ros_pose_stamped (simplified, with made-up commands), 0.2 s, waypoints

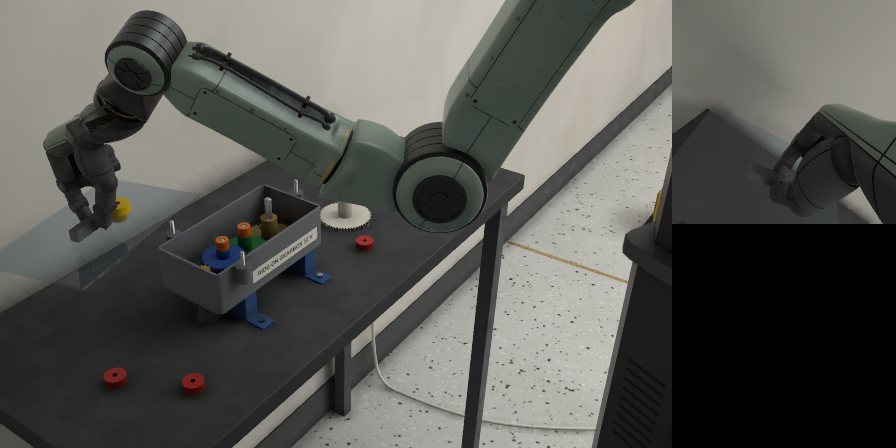R 471 460 980, 0 -1 -100, 92 40 -1, 1, tips 18 40 148, 23 67 151, 8 54 75, -13 51 68. Camera -471 643 1528, 74 -42 -53, -50 -87 0
pose: {position: {x: 0.4714, y: 0.4599, z: 0.9805}, orientation: {x: 0.547, y: 0.837, z: -0.006, w: 0.001}}
gripper: {position: 0.0009}
thumb: {thumb_x: 0.0182, thumb_y: 0.0405, thumb_z: 0.1481}
index: {index_x: 0.0235, index_y: 0.0669, index_z: 0.1506}
middle: {middle_x: 0.0082, middle_y: 0.0541, middle_z: 0.0753}
ring: {ring_x: -0.0135, ring_y: 0.0515, ring_z: 0.0675}

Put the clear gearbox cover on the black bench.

pose: {position: {x: 0.4745, y: 0.5138, z: 0.9783}, orientation: {x: 0.547, y: 0.837, z: -0.001, w: 0.001}}
gripper: {position: 0.0000}
thumb: {thumb_x: 0.0241, thumb_y: 0.0594, thumb_z: 0.1421}
index: {index_x: 0.0255, index_y: 0.0473, index_z: 0.1427}
middle: {middle_x: 0.0082, middle_y: 0.0541, middle_z: 0.0752}
ring: {ring_x: -0.0135, ring_y: 0.0509, ring_z: 0.0676}
